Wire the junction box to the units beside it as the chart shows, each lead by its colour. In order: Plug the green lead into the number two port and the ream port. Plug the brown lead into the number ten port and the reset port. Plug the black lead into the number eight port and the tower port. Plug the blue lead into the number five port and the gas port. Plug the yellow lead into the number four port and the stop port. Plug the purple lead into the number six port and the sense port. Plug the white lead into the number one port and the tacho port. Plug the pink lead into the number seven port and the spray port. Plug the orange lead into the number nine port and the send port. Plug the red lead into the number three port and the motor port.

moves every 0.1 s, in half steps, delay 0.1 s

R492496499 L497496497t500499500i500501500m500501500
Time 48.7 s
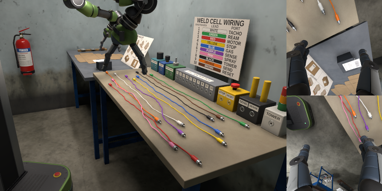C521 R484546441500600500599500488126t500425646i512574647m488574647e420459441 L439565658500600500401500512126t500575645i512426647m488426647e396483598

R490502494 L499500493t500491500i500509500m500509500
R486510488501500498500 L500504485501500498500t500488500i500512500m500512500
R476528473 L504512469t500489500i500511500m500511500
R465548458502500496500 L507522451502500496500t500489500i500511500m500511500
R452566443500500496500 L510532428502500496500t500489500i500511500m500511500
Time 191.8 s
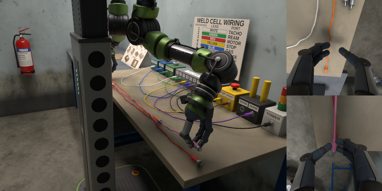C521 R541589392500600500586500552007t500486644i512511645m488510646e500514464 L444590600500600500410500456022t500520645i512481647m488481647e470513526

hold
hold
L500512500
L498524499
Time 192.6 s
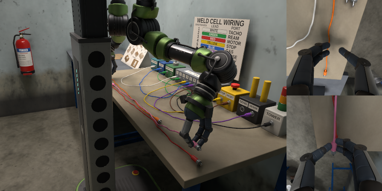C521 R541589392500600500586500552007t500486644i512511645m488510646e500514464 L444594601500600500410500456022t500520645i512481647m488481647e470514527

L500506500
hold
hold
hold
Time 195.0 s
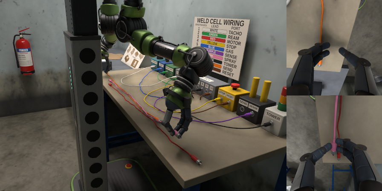C521 R529589408500600500585500552007t500486644i512511645m488510646e487514480 L431596617500600500410500456022t500520645i512481647m488481647e457514544

hold
hold
hold
hold
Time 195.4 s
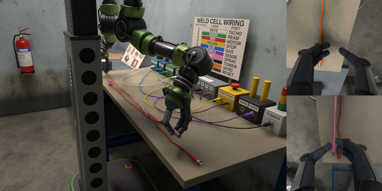C521 R529589409500600500585500552007t500486644i512511645m488510646e487514480 L431596617500600500410500456022t500520645i512481647m488481647e457514544

L512498494t500497500i500503500m500504500
L528496491t500496500i500505500m500506500
L558494485t500496500i500505500
L587492484501498498500t500496500i500505500m500504500
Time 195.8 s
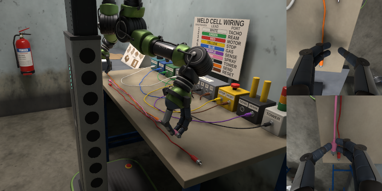C521 R529589409500600500585500552007t500486644i512511645m488510646e487514480 L434596616500600500410500456016t500517645i512484647m488485647e457514543

L612490482t500498499i500502499m500503499
L629490484502498496500t500489495i500509496m500510496
L635488477501498494500t500497499i500503499m500503499
L636490469502498490500t500491496i500508497m500508497
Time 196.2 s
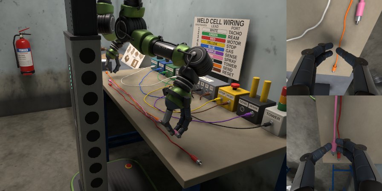C521 R529589408500600500585500552007t500486644i512511645m488510646e487514480 L452594614500600501411501455002t500510643i512491645m488492645e450513541

L629490457504498486500t500486493i500512495m500512495
L623492445506498483500t500504503i500496502m500495502
L609496432506498483500
L595500421506496483500
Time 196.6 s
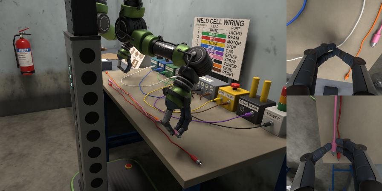C521 R529589409500600500585500552007t500486644i512511645m488510646e487514480 L473593607506600504412507454000t500507642i512494644m488494645e441513543

L574504409
L548508399501496494500
L504508398496498500500
L462508402493498506500
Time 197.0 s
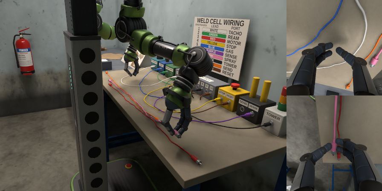C521 R529589408500600500585500552007t500486644i512511645m488510646e487514480 L484594593511599507413513453007t500513645i512488646m488488647e431511545

L432508410492498507500
L418508415493498510500
L416508416494500508500
L422508412494500508500
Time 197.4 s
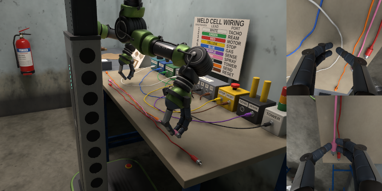C521 R529589408500600500585500552007t500486644i512511645m488510646e487514480 L474595578506600504413507451007t500513645i512488646m488488647e419507544

L435512408494498508500
L449512407494498508500
L464512421495498506500
L477510441
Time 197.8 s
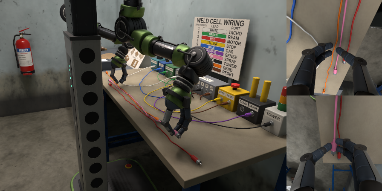C521 R529589408500600500585500552007t500486644i512511645m488510646e487514480 L464597563501600502413502451007t500513645i512488646m488488647e405502553

L490506464
hold
L500500491
L500500496
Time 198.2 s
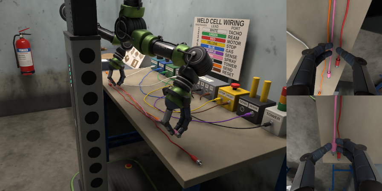C521 R529589409500600500585500552007t500486644i512511645m488510646e487514480 L462598557500600500413500451007t500513645i512488646m488488647e402501566

hold
hold
hold
L500492500t500507500i500493500m500493500
L501484503
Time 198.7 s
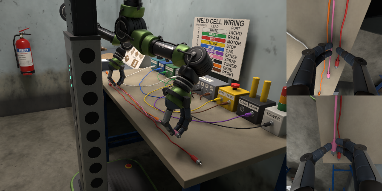C521 R529589408500600500585500552007t500486644i512511645m488510646e487514480 L462598557500600500413500450007t500513645i512488646m488488647e402501566

L505474518500504500500
L509470533501508498500
L512470545501512498500
L511474552501512498500
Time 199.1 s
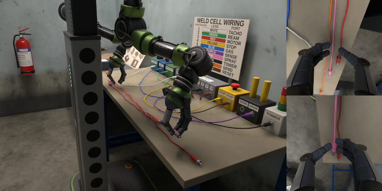C521 R529589409500600500585500552007t500486644i512511645m488510646e487514480 L463594559501600500412501452021t500519645i512482646m488482647e401500562

L509482546503510499500
L505488536502508501500
L503494521
hold
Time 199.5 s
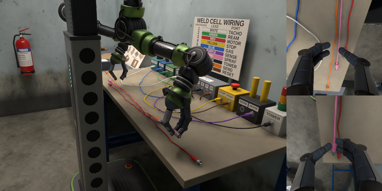C521 R529589408500600500585500552007t500486644i512511645m488510646e487514480 L464591566502600500410502457021t500520645i512482646m488481647e404500550

hold
hold
hold
hold
R500500496 B500501501
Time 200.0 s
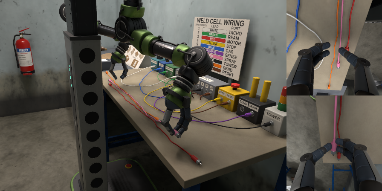C521 R529589408500600500585500552007t500486644i512511645m488510646e487514480 L465591567501600501409501458021t500520645i512482646m488481647e405501549

R498500490500502500500 B500503503
R497498483 B500506505
R495498478500504500500 B500508506
R494498471 B500510508
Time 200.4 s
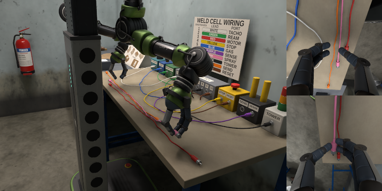C521 R529589409500600500585500552007t500486644i512511645m488510646e488515481 L463591569501600501410501457021t500520645i512482646m488481647e404501550

R493498463500504500500 B501512510
R492498458500506500500 B501513511
R494498454500506500500 B500514511
R494498450500506500500 B500515512
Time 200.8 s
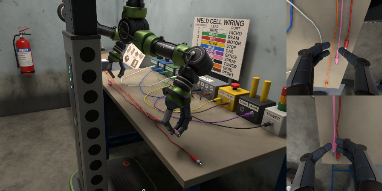C521 R529589410500600500585499553007t500486644i512511645m488510646e490515484 L459591574501600501411501455021t500520645i512482646m488481647e401501553

R492500446497506501500 B500516513
R490500447497506501500 B500515513
R490498449499508502500 B501515512
R492498449500508500500 B501514512
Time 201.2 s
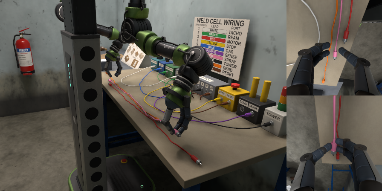C521 R529589410500600500585500553007t500486644i512511645m488510646e493516487 L454591580501600501413501451021t500520645i512482646m488481647e397501556

R495498453 B500513511
R495500458500504500500 B500511509
R495500462500504500500 B500510508
R495500469 B500508507
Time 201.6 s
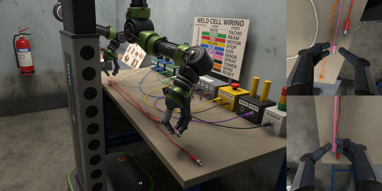C521 R529589410500600500585500553007t500486644i512511645m488510646e496516488 L450591585501600501414501449021t500520645i512482646m488481647e393501560

R498498477 B500505505
R497500486500502500500 B500503502
hold
hold
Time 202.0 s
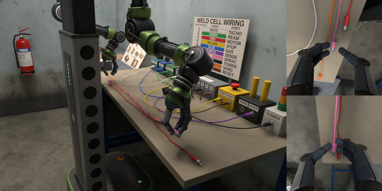C521 R529589409500600500585500553007t500486644i512511645m488510646e497516488 L448591587501600501415501448021t500520645i512482646m488481647e391501561

hold
hold
hold
hold
